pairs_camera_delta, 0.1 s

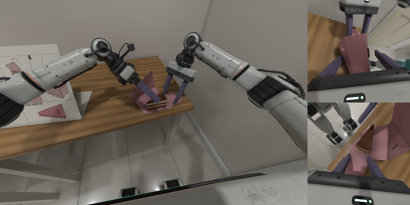R 81 -24 535, -30 83 48, -71 -52 46, 66. L -13 -34 486, 66 57 49, 38 31 -87, 128. Base. Head -9 49. Camera 402, 0 -66 -75

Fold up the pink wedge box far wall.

R: position x=+0 y=+7 z=+8 rotation rx=+0.0 ry=+0.4 rz=-0.1 grip=+1 | L: position x=+2 y=+1 z=-10 rotation rx=+0.5 ry=+1.5 rz=+4.7 | base forward=+0 left=+0 turn_left=+0.0 | head pan=+0.1 tilt=+0.0
